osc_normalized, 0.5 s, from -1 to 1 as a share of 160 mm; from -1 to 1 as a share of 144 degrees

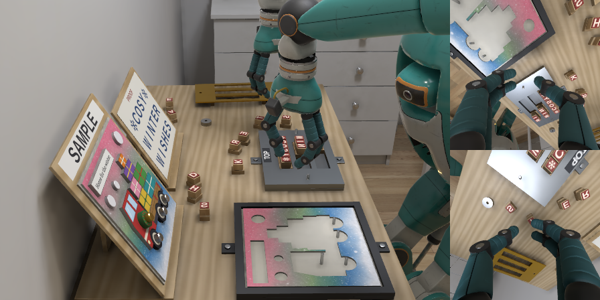R 445 -100 949, 1 1 -100, 89 45 2, 20, tips 0 -19 146, 12 18 147, -12 18 147. L 492 204 954, 1 -1 -100, 65 -76 2, 29, tips 0 24 145, 12 -22 147, -12 -22 147. Base. Camera 759 965 1408, -17 -86 -49, -98 20 -1

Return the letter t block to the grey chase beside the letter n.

[0.063, -0.391, 0.013, 0.003, 0.002, -0.331, 0.68, 0.000, 0.000, 0.000, 0.000, 0.000, 0.000, 0.000, 0.000, 0.000, -0.055, -0.777, -0.025, 0.001, 0.003, 0.000, 0.54, 0.000, 0.000, 0.000, 0.000, 0.000, 0.000, 0.000, 0.000, 0.000, 0.000, 0.000, 0.000]
